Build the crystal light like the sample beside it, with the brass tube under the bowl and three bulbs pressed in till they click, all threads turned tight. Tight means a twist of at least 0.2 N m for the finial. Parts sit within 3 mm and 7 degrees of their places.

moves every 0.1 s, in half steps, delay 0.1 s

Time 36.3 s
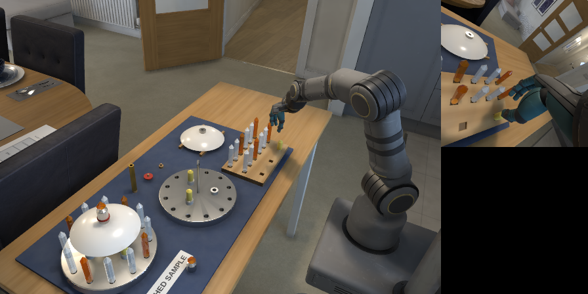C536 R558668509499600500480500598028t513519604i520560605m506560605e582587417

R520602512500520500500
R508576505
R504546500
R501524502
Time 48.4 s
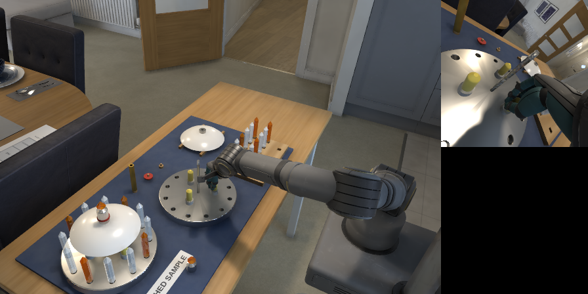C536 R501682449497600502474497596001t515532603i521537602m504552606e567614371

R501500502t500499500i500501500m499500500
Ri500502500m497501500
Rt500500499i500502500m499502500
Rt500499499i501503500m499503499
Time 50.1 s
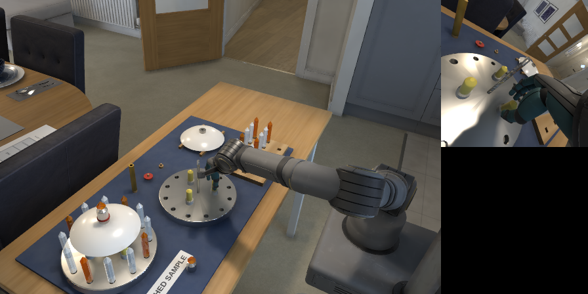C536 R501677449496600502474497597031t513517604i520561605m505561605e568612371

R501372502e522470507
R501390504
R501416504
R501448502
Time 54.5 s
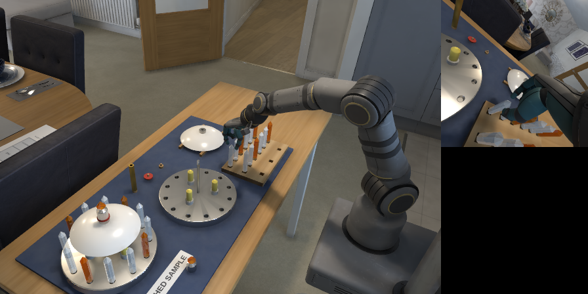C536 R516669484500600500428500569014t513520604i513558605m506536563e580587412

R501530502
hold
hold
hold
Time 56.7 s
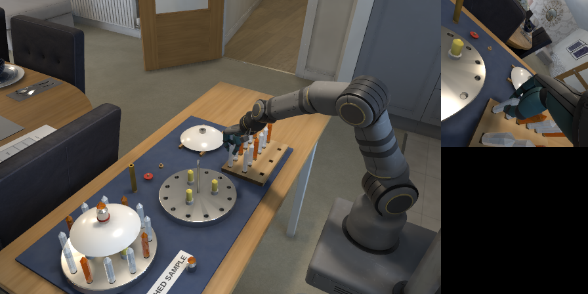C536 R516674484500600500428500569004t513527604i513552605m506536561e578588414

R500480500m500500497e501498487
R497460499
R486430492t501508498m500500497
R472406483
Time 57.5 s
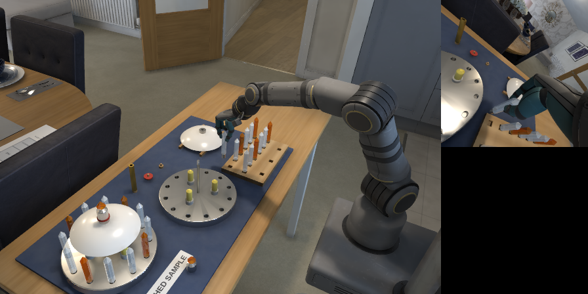C536 R507657478500600500428500569004t513527604i513552605m506537555e579588407

R390470399
R393486389m500501499
R402496379
R411508374
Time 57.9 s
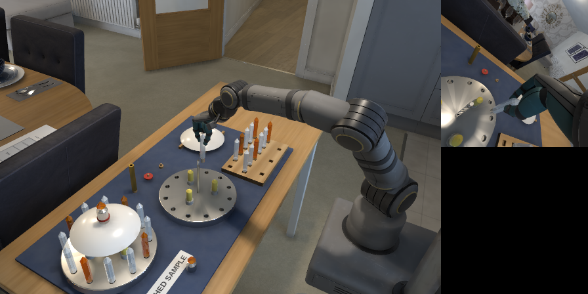C536 R488652460500600500428500569005t513527604i513552605m506537553e571595396

R419520368
R428534369
R442554381e475552441
R453572400e477552447
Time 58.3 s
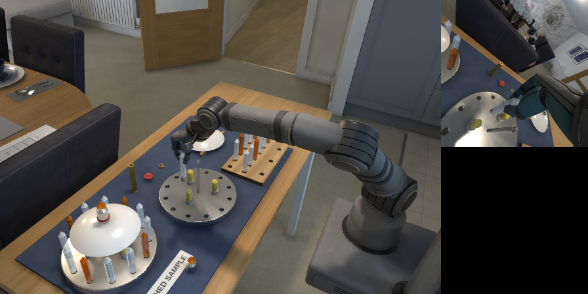C536 R477656439500600500428500569005t513527604i513552605m506538553e566602387

R470576434
R484566463
R494546485
hold
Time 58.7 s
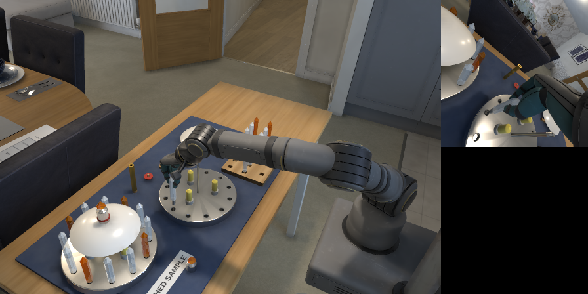C536 R473666431500600500428500569005t513527604i513552605m506538553e564607382

hold
hold
hold
hold
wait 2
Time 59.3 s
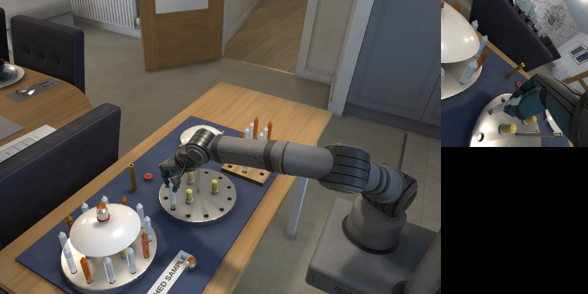C536 R473668431500600500428500569005t513527604i513552605m506538553e564608382

R501498504
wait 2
R501500502
R501502502
R501504502
R501508502
R501510502
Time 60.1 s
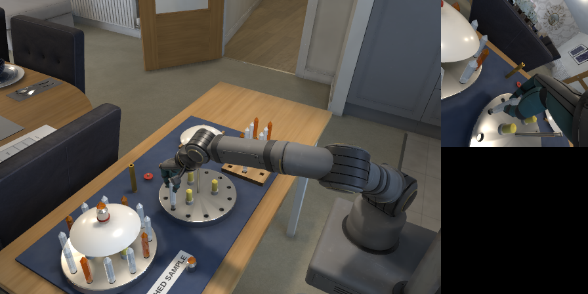C536 R473669431500600500428500569005t513527604i513552605m506538553e564608382

R501512502
R501512502
R501514502
R501514502
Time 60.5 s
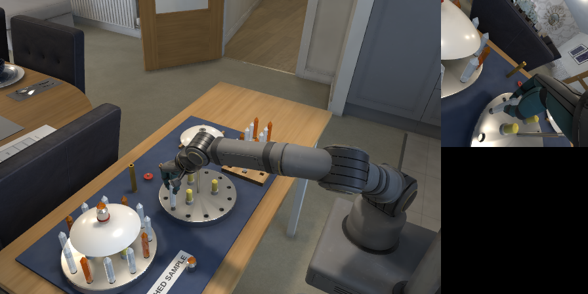C536 R473671431500600500428500569005t513527604i513552605m506538553e563608382

R501514502
R501510502
hold
hold
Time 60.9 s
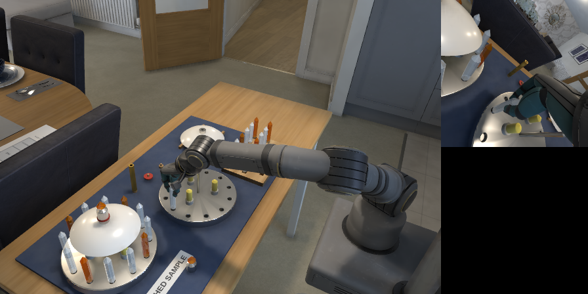C536 R473673431500600500428500569005t513527604i513552605m506538553e563609382

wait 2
Rt501504499i501496499
Rt500501500i500499500
Rt500499500i500501500
Rt500498500i500502500
Rt500498500i500502500
Rt500497500i500503500
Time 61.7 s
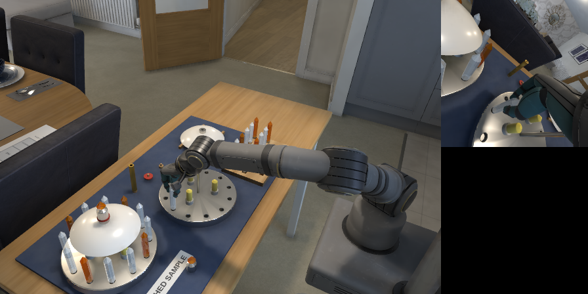C536 R473673431500600500428500569008t513525605i513554606m506538553e563609382

Rt500495500i500505500m500499504
Rm500499506
Rm500499506
Rm499500505
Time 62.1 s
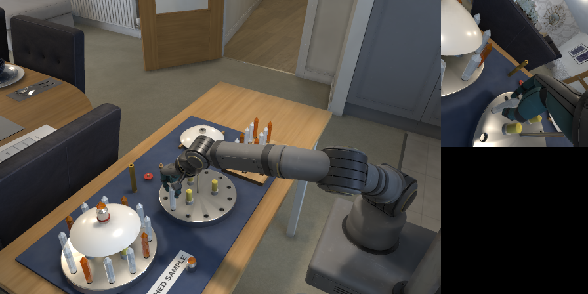C536 R473673431500600500428500569014t512520605i513559606m506536558e563609382

Rm499500504
Rm500500502
R501488502m500500501
R501470502
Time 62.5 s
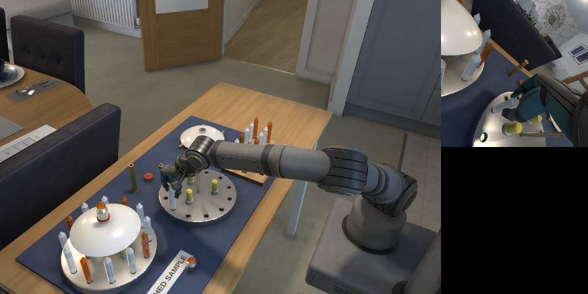C536 R473672431500600500428500569015t512520605i513559606m505536561e563609382

R507442508500498500500
R520414518500494500500
R542402537500488500500
R568406560500482500500
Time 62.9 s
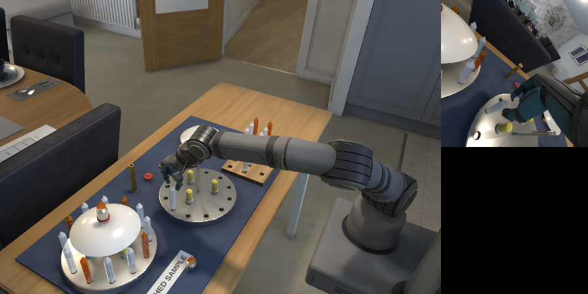C536 R475662432500600500426500567015t512520605i513559606m505536562e566603384

R590426579500478500500
R603448589500474500500
R611468594500472500500e588424573
R614482597500470500500
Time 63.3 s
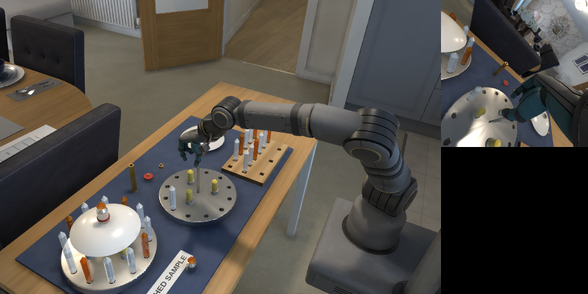C536 R489652445499600500418499557015t512520605i513559606m505536562e579590393

R617494599499470498500
R617502599499470498500
R615510599499472498500
R614518597502472499500
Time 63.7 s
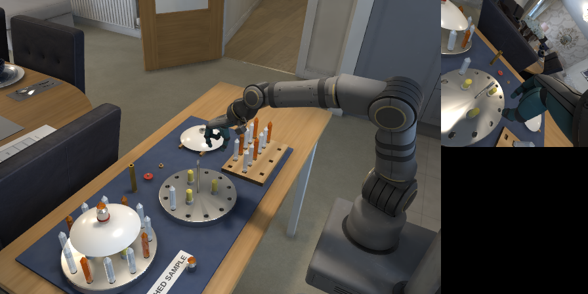C536 R505651458500600500411500545015t512520605i513559606m505536562e590583403

R611532594502474499500
R605550588502474499500
R586574574500478500500
R559596552500482500500
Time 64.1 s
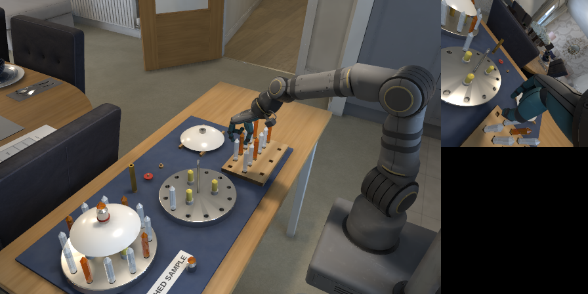C536 R524658473500600500405500531015t512520605i513559606m505536562e597581414

R534602532
R517590517
R508564510
R504536505
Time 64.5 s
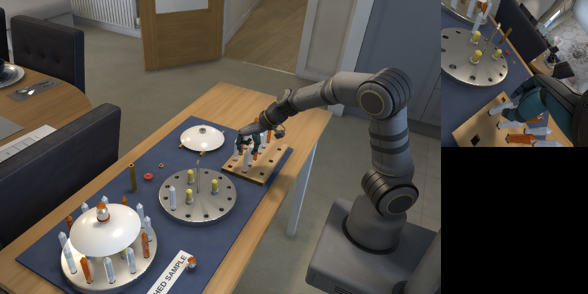C536 R528672477500600500403500526015t512520605i513559606m505536562e587584415

R501518502
hold
hold
hold
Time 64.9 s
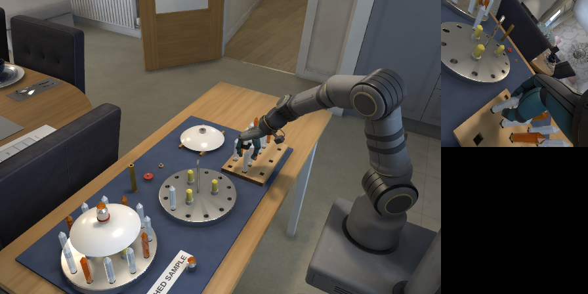C536 R528674478500600500403500526015t512520605i513559606m505536562e586585416

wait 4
R498500501
hold
hold
Rt500505500i500494500
hold
R498500501t500505500i500493500
Rt500505500i500493500
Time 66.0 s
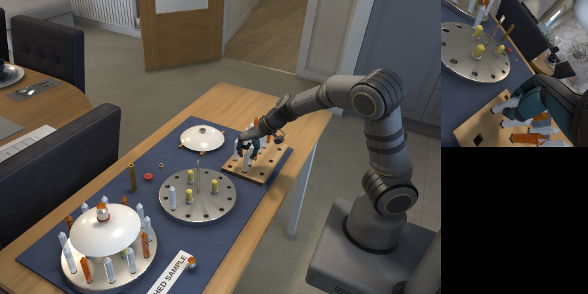C536 R528674477500600500403500526009t513524605i513555606m505536562e585585416

Rt500505500i500493500m500500501
R500496500t500502499i500496499
R501484502t501506498i501493497m500500499
R498466501t501509497i502491496m500500497e516492492
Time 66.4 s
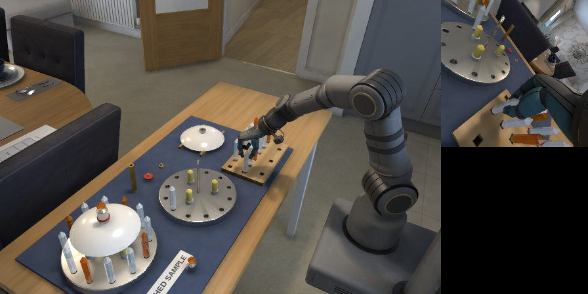C536 R528674477500600500403500526006t512525605i513551606m505536562e586585416

R489436498500498500500e527488487
R476414494500496500500t501510497i501491497m500500497e533488485
R447406486500494500500m500500497
R421410479500492500500t501509498
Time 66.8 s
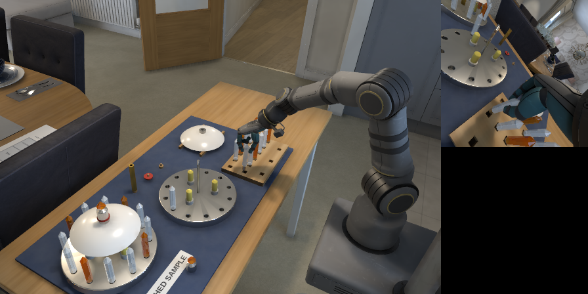C536 R527667477500600500403500525005t513526604i513550605m505536559e589583414

R396426469500490500500
R380446460500490500500m500500497
R372464451500488500500
R369478443500488500500
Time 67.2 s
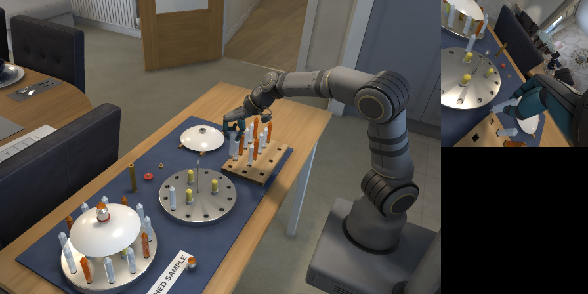C536 R513654473500600500402500521005t513526605i513551605m505536557e585585412

R371490436500488500500m500501498e424542480
R374498428500488500500e428544479
R379508420500488500500e434546478
R386514415498488501500e440546478
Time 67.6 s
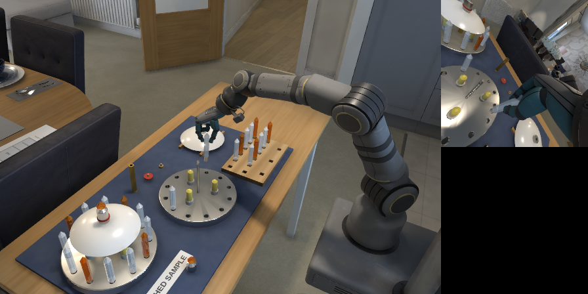C536 R490651462501600501401501514005t513526605i513551605m505537554e571592408

R393526410499488503500e445548478
R399538410499490503500
R415558419501490502500
R434572433501492502500
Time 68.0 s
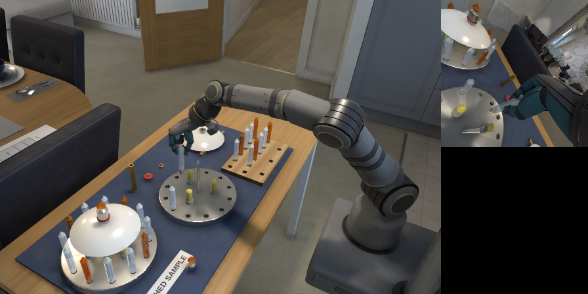C536 R475655451501600500400501508005t513526605i513551605m505537553e564598405

R458572456
R476560477498496501500
R490540491
hold
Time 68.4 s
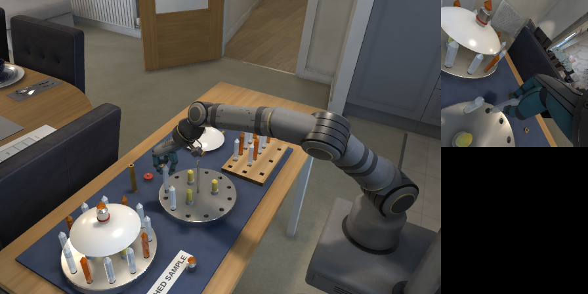C536 R466666442500600500400500505005t513526605i513551605m505537553e558605404

hold
hold
hold
hold
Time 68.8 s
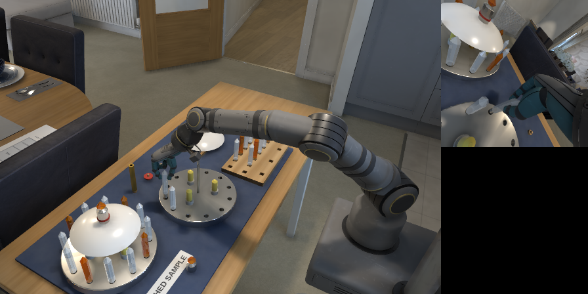C536 R466668441500600500400500504005t513526605i513551605m505537553e558605404

hold
hold
R501498504
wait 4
R501500502
R501504504
R501506504
R501510504
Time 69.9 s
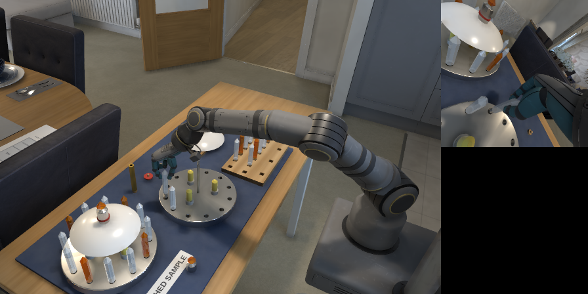C536 R466668442500600500400500504005t513526605i513551605m505537553e558605404

R501512502
R501512502
R500512500
R500512500
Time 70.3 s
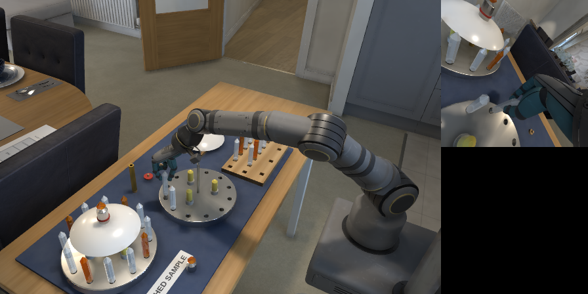C536 R466670442500600500400500504005t513526605i513551605m505537553e558605404

R500512500
R500512500
hold
hold
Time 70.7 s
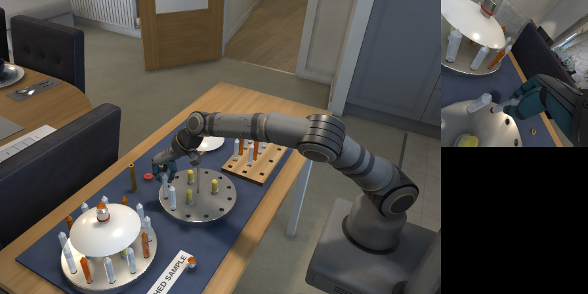C536 R466672442500600500400500504005t513526605i513551605m505537553e557606404

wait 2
R500500500t500507498i501494498
Rt500502499i500498499
Rt500499500i500501500
Rt500499500i500501500
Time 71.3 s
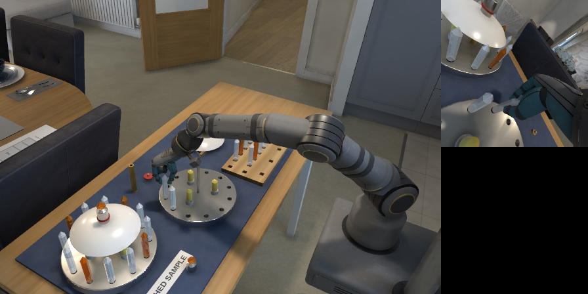C536 R466673442500600500400500504006t513525605i513551605m505537553e557606404

Rt500498500i500502500
Rt500498500i500502500
Rt501495500i500506500m500500501
Rm500499504
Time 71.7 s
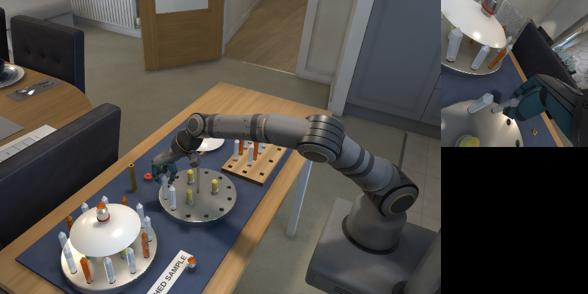C536 R466673441500600500400500504010t512523605i513554605m505537553e557606404

Rt500497500
Rm500500505
R501496502m500500505
R501478502m500500502
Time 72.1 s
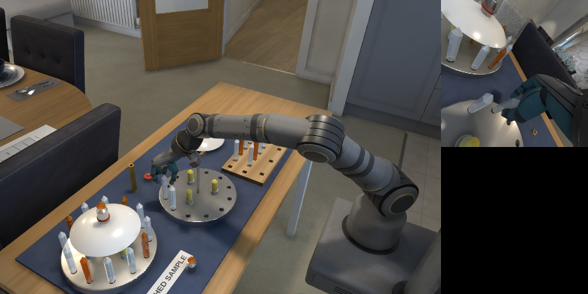C536 R466673441500600500400500504015t513519605i513559605m505537559e557606404

R505456507m500500502
R523434526m500500502
R546422549e531462509
R574430576e541454517
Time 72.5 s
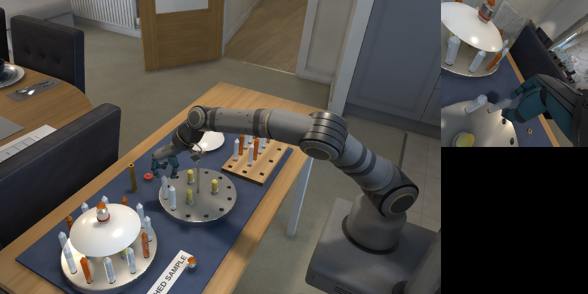C536 R468665444500600500400500504016t513519605i513559605m505536562e560603405

R592446593500500500500
R603466606
R609478610
R611488612
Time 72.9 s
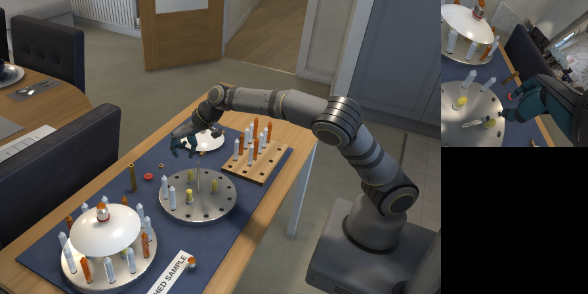C536 R483658459500600500400500504016t513519605i513559605m505536562e567596410

R611492612
R610496614e527484543
R610500614e519492544
R610504614e513498546
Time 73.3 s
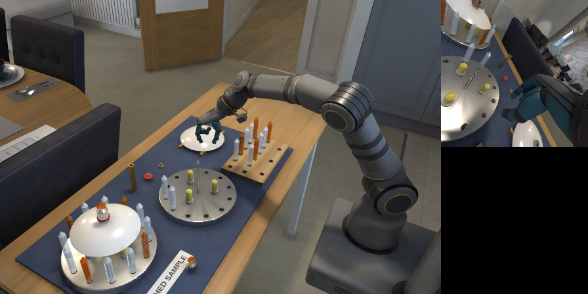C536 R500657476500600500400500504016t513519605i513559605m505536562e572592417

R612510613500502500500e509504552
R609518612
R605530607
R588556589
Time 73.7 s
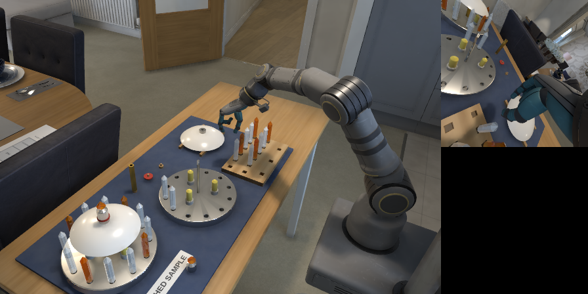C536 R517659494499600500400499505016t513519605i513559605m505536562e573593426

R564578567
R539584541
R519572523
R507548508
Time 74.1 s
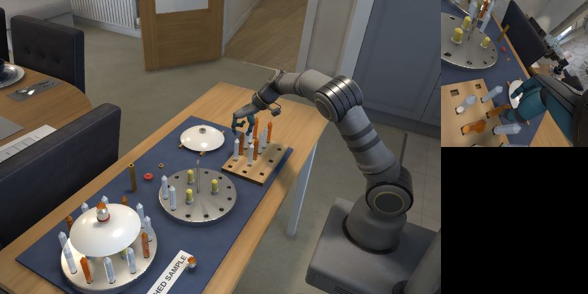C536 R525669502500600500400500505016t513519605i513559605m505536562e572596432

hold
hold
hold
hold
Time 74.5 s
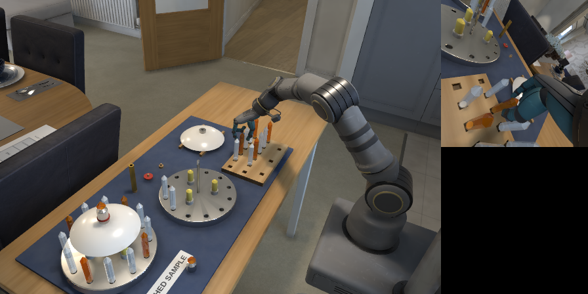C536 R526674502500600500400500505016t513519605i513559605m505536562e571598434

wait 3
R500500500
hold
hold
Rt500506500i500495500
hold
Rt500506500i500494500
Rt500505500i500494500
